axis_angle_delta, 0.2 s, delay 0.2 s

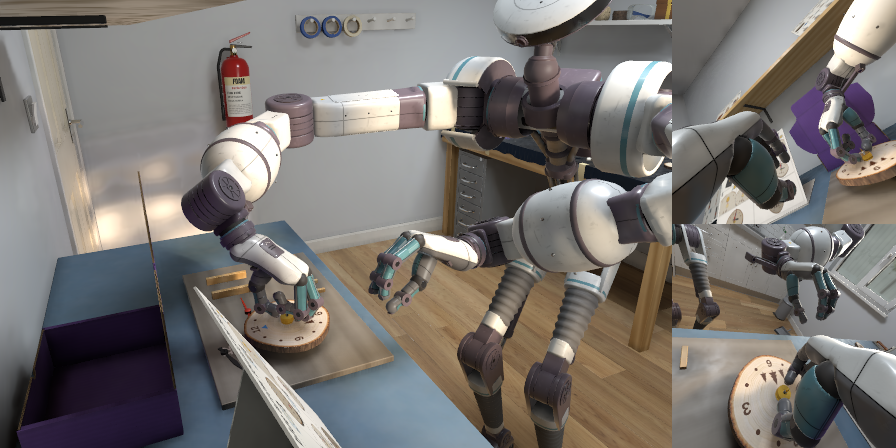R 796 -124 51, 2 1 -100, -41 91 0, 13, tips 24 35 133, 26 81 136, 9 54 93. L 702 37 126, 81 -10 -58, -57 8 -82, 31, tips 21 -32 153, 30 -83 155, 6 -84 154. Base. Camera 1281 524 551, -64 -67 -37, -72 70 -2

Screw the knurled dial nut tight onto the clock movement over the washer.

right position: -0.3 0.2 0.0; rotation: -0.03 0.00 1.00 47.4; gripper: 1.3; thumb: 0.0 0.0 0.0; index: 0.1 0.0 0.0; middle: 0.0 0.0 0.0
left position: 0.0 0.0 0.0; rotation: -0.49 0.14 -0.86 0.1; gripper: 3.1; thumb: 0.0 0.0 0.0; index: 0.0 0.0 0.0; middle: 0.0 0.0 0.1
base: 0.0 0.0 0.0
